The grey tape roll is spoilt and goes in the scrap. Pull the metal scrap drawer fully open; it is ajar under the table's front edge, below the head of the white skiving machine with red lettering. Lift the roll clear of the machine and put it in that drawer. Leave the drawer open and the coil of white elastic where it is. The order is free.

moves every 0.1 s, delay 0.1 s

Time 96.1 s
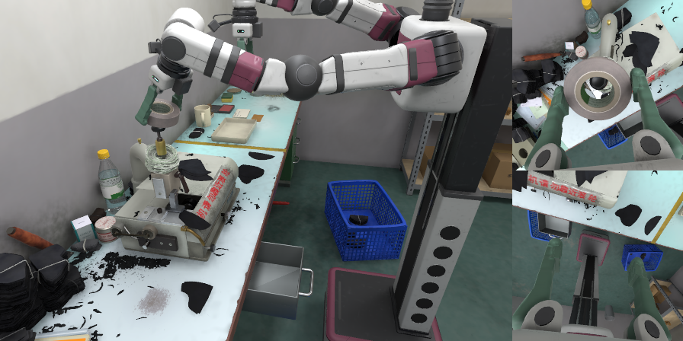C530 R491560489500600500520500598100e545515515 L442570438457587525553503585093e520544415

L546506487500505499500
L548517486499504499500
L545528487499504499500
L539537490499504500500
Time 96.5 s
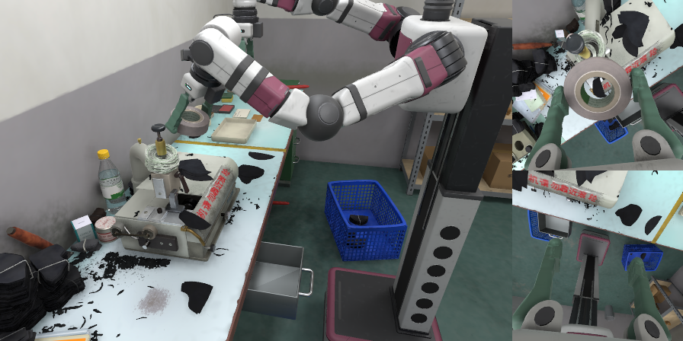C530 R491559488500600500520500598100e545515515 L461575432458587525558504582093e528559400

L533542492
L530545494
L528547494
L526548494
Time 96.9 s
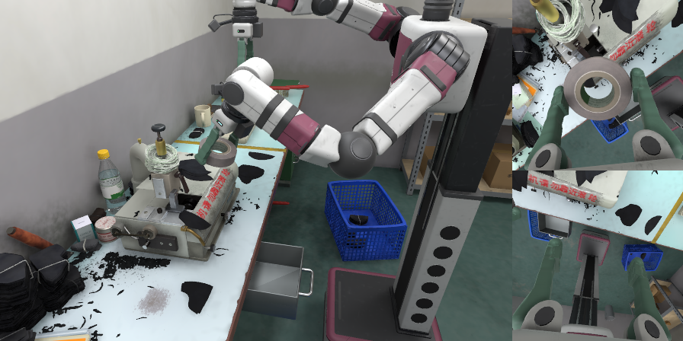C530 R491560489500600500520500598100e545515515 L477597428459587526560505580093e546575386

L525547494
L526546495
L527545495499500499500
L528545494
